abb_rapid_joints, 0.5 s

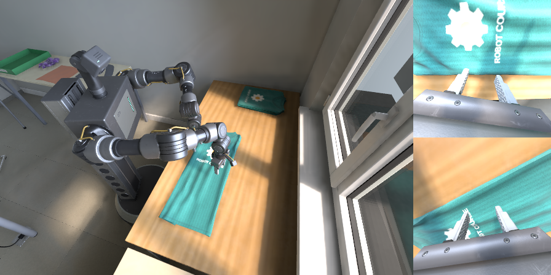R joints 107 13 -127 76 -61 24 7, 616 -191 87, 0 0 -100, -56 -83 0, 59. L joints 102 -6 -107 87 -72 13 149, 488 -33 88, 0 0 -100, -56 -83 0, 58. Torso joints 640. Base. Camera 569 -744 963, -2 66 -75, 100 -1 -3
T_ROB_R: MoveAbsJ [107.1,13.5,-127.4,76.4,-61.2,23.8,7.3], vmax, fine, tool0;
T_ROB_R: g_MoveTo 58.5;
T_ROB_L: MoveAbsJ [102.1,-6.0,-107.2,87.1,-72.3,12.9,149.1], vmax, fine, tool0;
T_ROB_L: g_MoveTo 58.4;
Set_torso [640.2];
Set_base [0.0,0.0,0.0];

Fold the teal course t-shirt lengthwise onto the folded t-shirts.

T_ROB_R: MoveAbsJ [105.1,11.3,-127.4,72.7,-60.7,24.1,-4.0], vmax, fine, tool0;
T_ROB_R: g_MoveTo 61.5;
T_ROB_L: MoveAbsJ [100.2,-15.7,-106.5,79.0,-73.2,13.4,161.8], vmax, fine, tool0;
T_ROB_L: g_MoveTo 61.4;
Set_base [-0.1,0.0,0.0];
